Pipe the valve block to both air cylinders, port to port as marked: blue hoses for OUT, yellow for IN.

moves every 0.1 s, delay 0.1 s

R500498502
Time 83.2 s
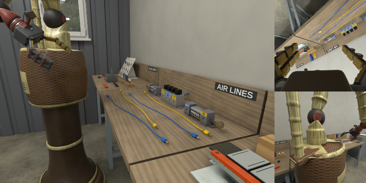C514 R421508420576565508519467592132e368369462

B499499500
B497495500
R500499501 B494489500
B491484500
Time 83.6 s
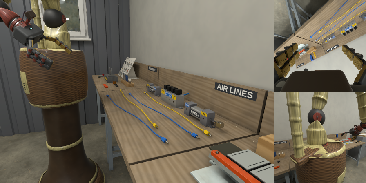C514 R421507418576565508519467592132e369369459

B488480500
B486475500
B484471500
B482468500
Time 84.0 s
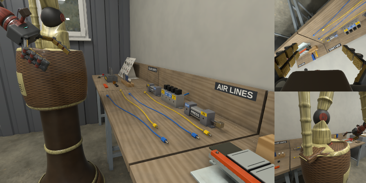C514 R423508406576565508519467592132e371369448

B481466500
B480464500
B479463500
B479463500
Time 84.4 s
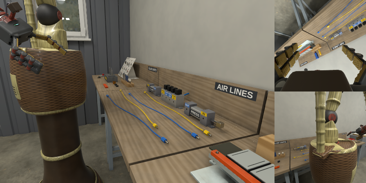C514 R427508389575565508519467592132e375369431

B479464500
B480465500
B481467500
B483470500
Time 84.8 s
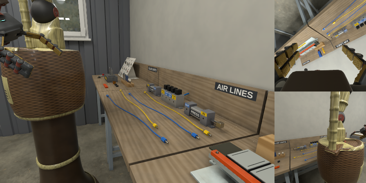C514 R430508372576565508519467592132e378369414

B485474500
B487478500
B490482500
B493487500
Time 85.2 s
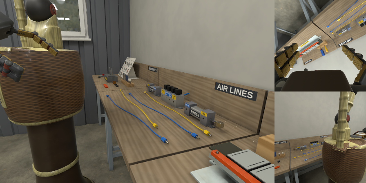C514 R433508360576565508519467592132e380369403

B496493500
hold
hold
hold
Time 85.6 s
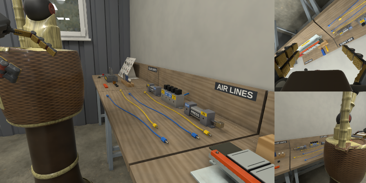C514 R433507359576565508519467592132e381369401

hold
hold
R503498501499499501460
R507495504498496501460
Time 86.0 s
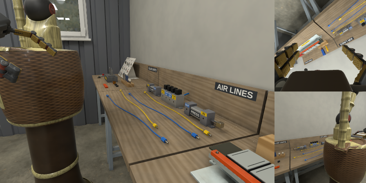C514 R434508358575565508519467593132e381369401

R517490509496490503460
R529486512493484506500
R541482514490479508500
R548479517488475508460
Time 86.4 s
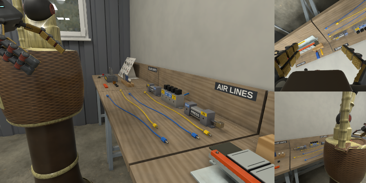C514 R445503362567572517500477597124e390364406

R552476517486473508460
R552476517485473507460
R553476518485473506460
R554476518484474505460
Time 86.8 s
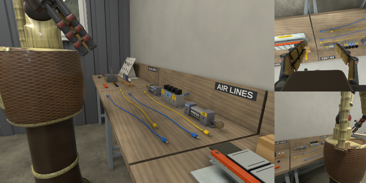C514 R468493369548584524462496592088e404358417

R555476518483474504460
R556477518483475502460
R556478519483476501464
R556478520483477500500
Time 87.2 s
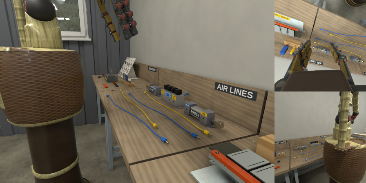C514 R493484376535592517430514570052e414355426

R556478521484478499500
R555478522484478498500
R554479523484479497500
R553479525484479496500
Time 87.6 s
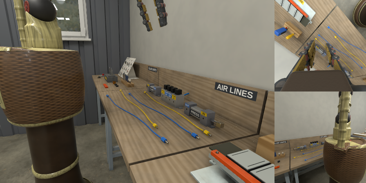C514 R519475385532595505412528538034e423355434

R552479527485480495500
R552480529486481494500
R551480530486481493500
R550480532486481493500
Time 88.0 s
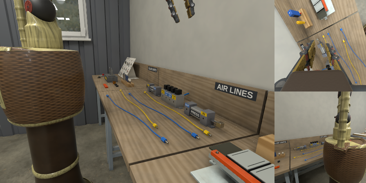C514 R543467398539592494408539502034e430356441

R547481533487482493500
R543482532488483492500
R533485527491487493500
R523489521494490494500
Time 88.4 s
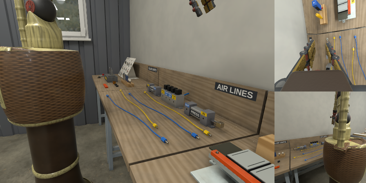C514 R562461411549587488415544473034e436358446

R513493512496494496500
R504496504498497498500
R500497501
hold
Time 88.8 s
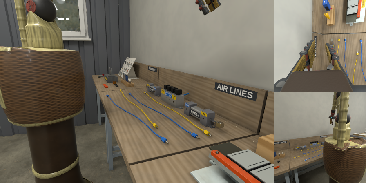C514 R566459414552584488418546466034e437358448

hold
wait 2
R497498500
R496497499
R496496499
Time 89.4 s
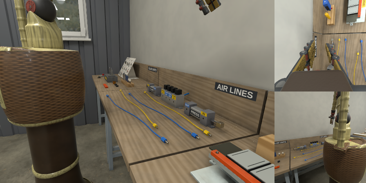C514 R566459415552584488418546466034e436358448

hold
hold
hold
R498499501
R498500500
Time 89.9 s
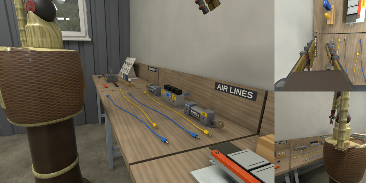C514 R566459414552584488418546466034e436358448

R497503500e504507499
R497506500e503511499
R498510500e504515499
R499512500e504518499
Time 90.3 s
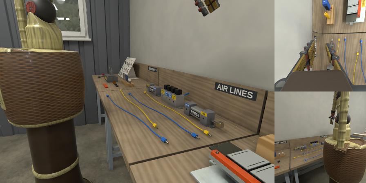C514 R566461414552584488418546466034e436361448

R498517500e504521499
R498520500e504522499
R498521500e505522499
R498520500e505522499
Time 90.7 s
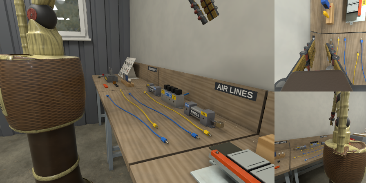C514 R566470414552584488418546466034e437369448

R498519500e504522499
R498517500e503522499
R498517500e503522500
R498517500e503522499
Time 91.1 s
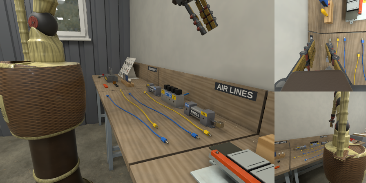C514 R566479414552584488418546466034e437378448

R498518501e504522499
R498517500e504521499
R498516500e504520499
R498516500e504520499
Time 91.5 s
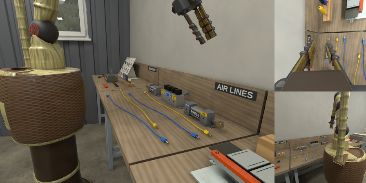C514 R566488414552584488418546466034e437386448

R498517500e504520499
R498515500e503520499
R498515500e503520499
R498516500e504520499
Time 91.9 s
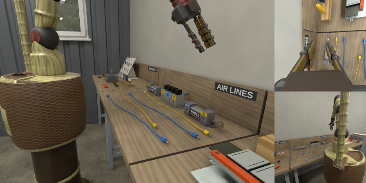C514 R566495414552584488418546466034e437394448

R498516500e504520499
R499516500e504520499
R499515500e503520500
R498516501e503520500
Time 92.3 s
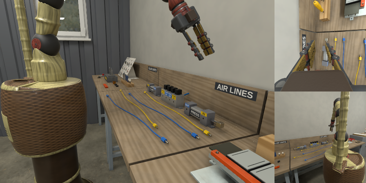C514 R566503414552584488418546466034e437402448

R498515501e503520500
R498516500e503520499
R498515500e503520499
R498516500e503520499
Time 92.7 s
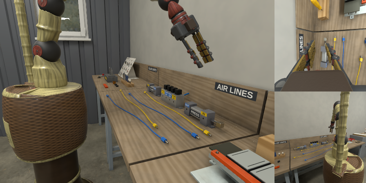C514 R566511415552584488418546466034e437410448

R499515500e503520499
R499516500e504520499
R498517500e504520499
R498515500e503519499
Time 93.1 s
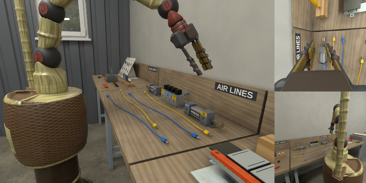C514 R566519415552584488418546466034e437418448

R498515500e503519499
R498514500e503519499
R498515500e503519499
R499515500e503519499
